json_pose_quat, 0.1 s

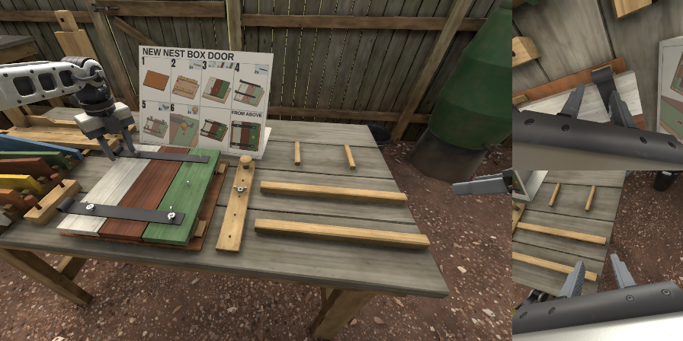R 459 -295 161, 53 31 -79, 50 -86 -1, 44. L 521 485 64, -3 0 -100, 89 -46 -2, 44. Base. Head 12 42. Camera 121 17 434, 73 16 -67, 21 -98 0
{"right": {"position": [0.459, -0.295, 0.161], "rotation": [0.088, -0.913, -0.245, -0.315], "gripper": 0.044}, "left": {"position": [0.521, 0.485, 0.064], "rotation": [0.007, -0.855, -0.519, 0.011], "gripper": 0.044}, "base": [0.000, 0.000, 0.000], "head": [0.211, 0.734]}

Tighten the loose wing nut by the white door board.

{"left": {"position": [0.536, 0.474, 0.064], "rotation": [0.007, -0.854, -0.520, 0.007]}}
